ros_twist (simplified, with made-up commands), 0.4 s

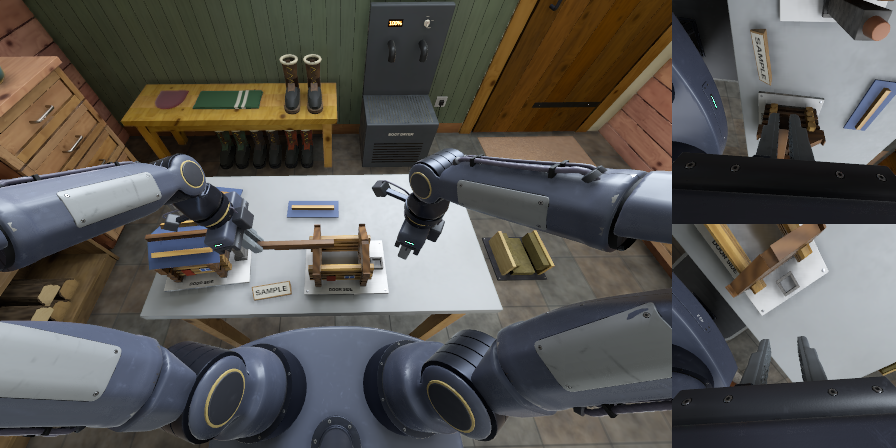R 320 -165 177, 0 0 -100, 88 -48 0, 30. L 332 168 181, 1 -34 -94, 100 2 0, 11. Base. Camera 42 -1 693, 55 -1 -83, -2 -100 0

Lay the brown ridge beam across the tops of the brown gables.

right_twist: {linear: {x: -0.026, y: -0.056, z: -0.021}, angular: {x: 0.01, y: 0.01, z: 0.70}}
right_gripper: {position: 0.030}
left_twist: {linear: {x: 0.052, y: -0.202, z: -0.019}, angular: {x: 0.01, y: 0.02, z: -0.06}}
left_gripper: {position: 0.000}
cmd_vel: {linear: {x: 0.000, y: 0.000}, angular: {z: 0.000}}
